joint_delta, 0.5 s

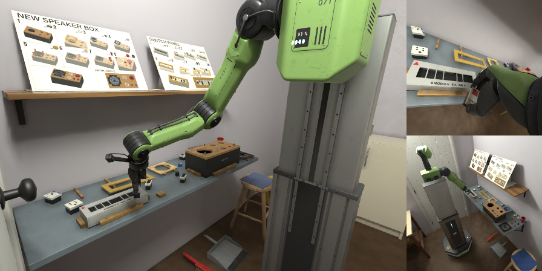R joints -4 32 83 -96 117, 314 -477 881, 1 2 -100, -49 -87 -2, 39, tips 15 20 124, 24 74 125, 6 75 125, -10 43 56. Torso joints 900. Base. Camera 645 184 1271, -69 -68 -25, -70 71 3

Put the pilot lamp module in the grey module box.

R581533383654303485t502526493i499486497m499487496r500500500 B500500500
